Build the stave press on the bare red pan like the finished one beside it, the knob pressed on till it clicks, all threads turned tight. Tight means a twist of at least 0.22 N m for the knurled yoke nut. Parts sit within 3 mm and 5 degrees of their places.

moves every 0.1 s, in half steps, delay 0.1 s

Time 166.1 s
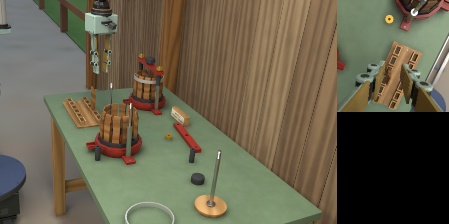C525 R440650678501600498421500439034e377467694

R464588549504524502500
R484586523504512502500
R494560505504504502500
R498528500
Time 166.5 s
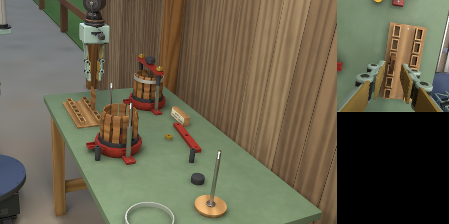C525 R432667689501600498410500457034e385473699

hold
R500498500
hold
R502504500
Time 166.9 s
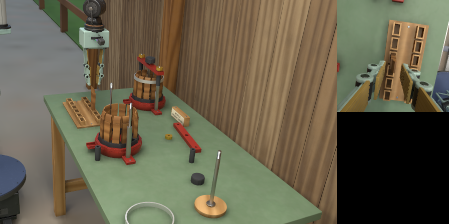C525 R431670689500600500410500457034e388476698

R500518500
R500536500
R500558500
R500566500
